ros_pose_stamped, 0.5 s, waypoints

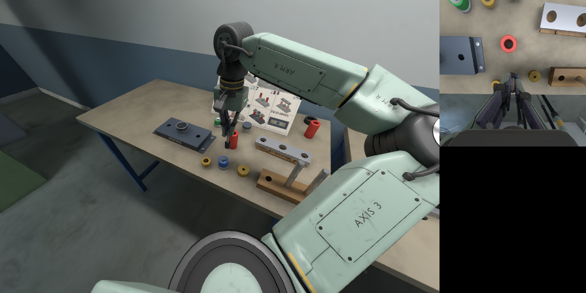R 620 48 151, -1 0 -100, -30 -95 1, 7. Base. Head 10 46. Camera 236 14 468, 69 12 -72, 17 -99 0
pose: {position: {x: 0.6197, y: 0.0482, z: 0.1513}, orientation: {x: 0.989, y: -0.151, z: -0.005, w: 0.002}}
gripper: {position: 0.0067}
base: {forward: 0.0000, left: 0.0000, turn_left: 0.000}
head: {pan: 0.171, tilt: 0.799}

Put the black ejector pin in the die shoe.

pose: {position: {x: 0.7093, y: 0.2247, z: 0.1579}, orientation: {x: 0.988, y: -0.155, z: 0.000, w: 0.000}}
gripper: {position: 0.0005}
base: {forward: -0.0001, left: 0.0000, turn_left: 0.000}
